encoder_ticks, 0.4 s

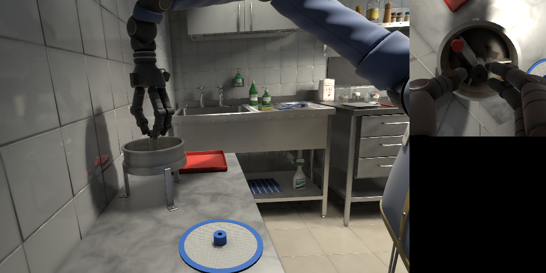R joints 133 14 -120 96 -69 39 4, 759 4 1022, 1 0 -100, -96 28 -1, 36, tips 0 -30 177, 15 29 178, -15 29 178. Torso joints 487. Camera 345 583 1147, 39 -89 -22, -92 -39 -5
3563,2212,686,3140,1268,2489,2095,36,0,-30,177,15,29,178,-15,29,178,487

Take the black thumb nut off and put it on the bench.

3522,2229,751,3130,1194,2458,2599,37,0,-30,176,15,29,178,-15,29,178,487
